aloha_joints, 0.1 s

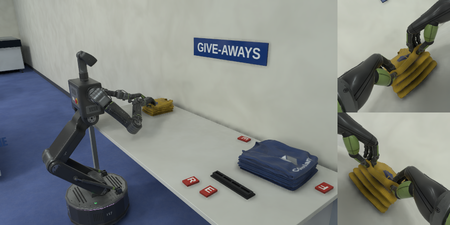R joints 36 34 -50 116 4 -49 46, 544 -50 84, 56 25 -79, 72 33 61, 0, tips 16 47 121, 19 63 126, 3 60 125, -13 56 122, -28 56 109. L joints 57 46 -77 118 -5 -47 76, 538 67 80, 56 -27 -79, -72 31 -62, 0, tips 17 -49 120, 19 -63 126, 4 -61 126, -13 -55 123, -28 -55 109. Torso joints 345. Base. Camera -560 -2025 828, 51 79 -34, 83 -55 -3
[0.986, 0.801, -1.342, 2.058, -0.080, -0.815, 1.326, 0.00, 0.017, -0.049, 0.120, 0.019, -0.063, 0.126, 0.004, -0.061, 0.126, -0.013, -0.055, 0.123, -0.028, -0.055, 0.109, 0.635, 0.589, -0.876, 2.031, 0.067, -0.863, 0.809, 0.00, 0.016, 0.047, 0.121, 0.019, 0.063, 0.126, 0.003, 0.060, 0.125, -0.013, 0.056, 0.122, -0.028, 0.056, 0.109, 0.345, 0.000, 0.000, 0.000]

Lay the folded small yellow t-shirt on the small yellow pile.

[0.986, 0.801, -1.342, 2.059, -0.080, -0.817, 1.327, 0.00, 0.019, -0.071, 0.108, 0.020, -0.039, 0.117, 0.005, -0.049, 0.121, -0.012, -0.054, 0.122, -0.028, -0.056, 0.109, 0.634, 0.589, -0.875, 2.032, 0.067, -0.865, 0.809, 0.00, 0.019, 0.071, 0.108, 0.020, 0.040, 0.118, 0.005, 0.050, 0.121, -0.012, 0.055, 0.122, -0.027, 0.057, 0.109, 0.345, 0.000, 0.000, 0.000]
